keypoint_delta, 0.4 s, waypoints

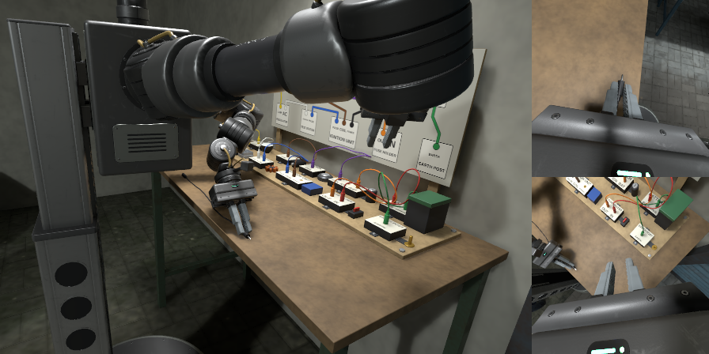R 236 137 660, 4 85 52, 100 0 -6, 20. L -29 398 744, 36 72 -59, -85 0 -52, 11. Base. Camera 415, 2 33 94, 100 -6 0

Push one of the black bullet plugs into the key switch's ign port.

R500500500 L503468501507502507489502495 B500500500
